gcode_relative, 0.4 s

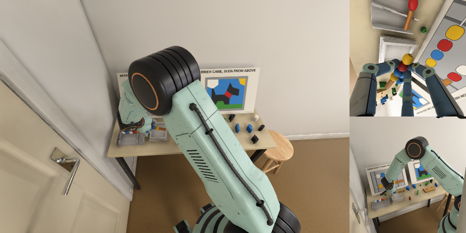R 546 56 878, 39 -42 -82, 65 -50 57, 10, tips 0 -28 146, 5 2 147, -5 2 146. Base. Camera 42 173 1519, 58 -31 -75, -47 -88 0

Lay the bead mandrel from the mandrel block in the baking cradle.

G91 G1 X26.1 Y88.3 Z-20.0 A2.4 B1.9 C9.2 S15.3
